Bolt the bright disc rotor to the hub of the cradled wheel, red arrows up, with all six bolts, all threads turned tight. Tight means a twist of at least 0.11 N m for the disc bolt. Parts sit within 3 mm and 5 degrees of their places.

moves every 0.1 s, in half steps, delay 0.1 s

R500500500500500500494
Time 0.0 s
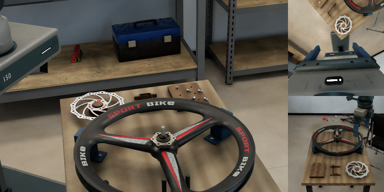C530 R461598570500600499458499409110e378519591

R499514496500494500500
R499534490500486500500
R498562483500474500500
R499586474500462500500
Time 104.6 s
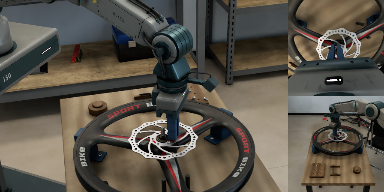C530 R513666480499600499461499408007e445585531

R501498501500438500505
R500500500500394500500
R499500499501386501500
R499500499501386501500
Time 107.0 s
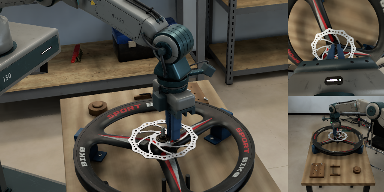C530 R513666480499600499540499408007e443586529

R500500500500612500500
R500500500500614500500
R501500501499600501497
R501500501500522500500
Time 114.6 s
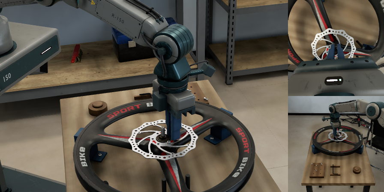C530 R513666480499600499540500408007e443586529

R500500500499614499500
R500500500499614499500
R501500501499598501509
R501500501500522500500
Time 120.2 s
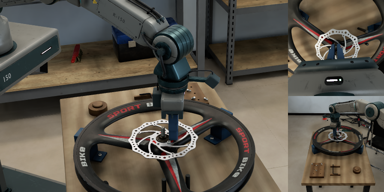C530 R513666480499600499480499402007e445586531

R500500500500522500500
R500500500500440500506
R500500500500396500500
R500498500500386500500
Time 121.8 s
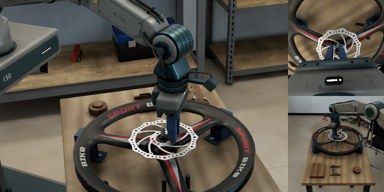C530 R513666480499600499482499402017e445585531

R500500500500386500500
R499498501500402500497
R500498500500478500500
R500500500500562500491
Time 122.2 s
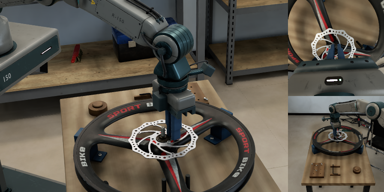C530 R513666480499600499551499414009e443586529

R500500500500604500500
R500500500499614499500
R500500500499614499500
R500500500500598500497
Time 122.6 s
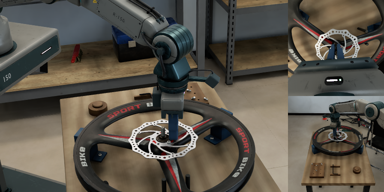C530 R513666480499600499480499402007e445585531

R500500500500522500500
R501500501500438500506
R500500500500396500500
R500500500501388501500
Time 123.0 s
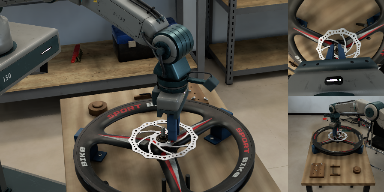C530 R513666481500600499482499402013e445585532

R499500499501386501500e485506484
R500500500500400500496
R499500499500478500500
R500500500500562500492
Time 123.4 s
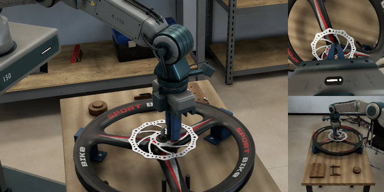C530 R513666480499600499551500414008e443586528

R501500501497604500500
R501500501497614500500
R501500501499614499500
R501500501499598499497
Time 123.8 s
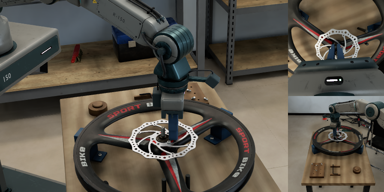C530 R513666480499600499480499402007e444585531

R500500500500522500500
R500500500501438501506
R500500500501396501500
R499500499500388500500
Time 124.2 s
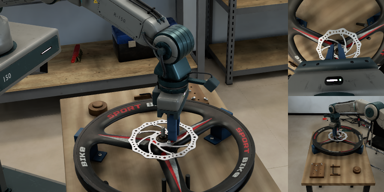C530 R513666481499600499482499402013e445586531

R500500500501386499500
R500498500501392499500
R499500499500432500500
R500500500500474500500
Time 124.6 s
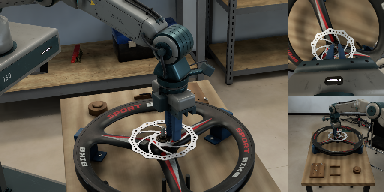C530 R513666480500600499556500417013e443586529

hold
hold
R500500500500548500496
R500500500499594501487
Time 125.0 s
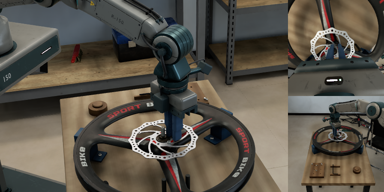C530 R513666480499600499557500418013e443586528

R500498500499612501500
R500498500499612499500
R500498500499614499500
R500498500500600500509
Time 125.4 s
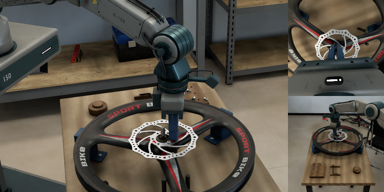C530 R513666480499600499480499402007e445585531

R500498500500522500500
R500498500500438500510
R500500500500396500505
R500502500501388501500
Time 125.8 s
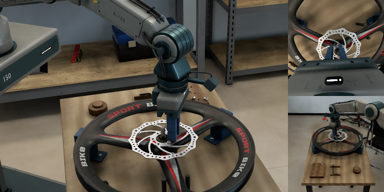C530 R513666480499600499481499402017e445585531

R500500500501386501500
R500500500500400500497
R499500501500478500500
R499500501500562500491
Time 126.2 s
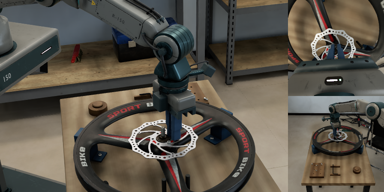C530 R513666480499600499551499414009e443586529

R501500501499604499500
R501500501499612499500
R501500501499614499500
R501500501500600500500
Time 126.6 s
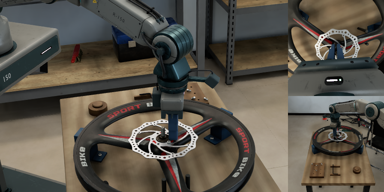C530 R513666480499600499480499402006e445585531

R500500500500522500500
R500500500500438500510
R500500500500396500506
R500500500501386501500
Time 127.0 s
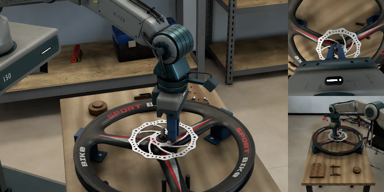C530 R513666480499600499481499402016e445585532

R499498499501386501500
R500500500500402500497
R500500500500478500500
R500500500500562500492
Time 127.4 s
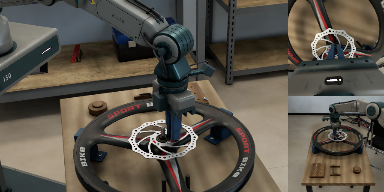C530 R513666481499600499551499414008e443585529

R500500500500604500500
R500500500499614499500
R500500500499614499500
R501500501500598500500
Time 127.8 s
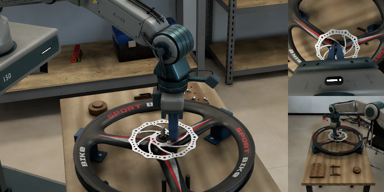C530 R513666480499600499480499402006e445585531

R501500501500522500500
R500500500500438500510
R500500500500394500506
R500500500501386501500e487506482
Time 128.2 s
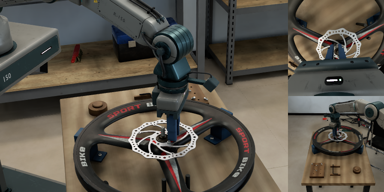C530 R513666480499600499482499402013e445585532

R500500500501388501500
R499500499500402500497
R500498500500478500500
R500498500500562500491
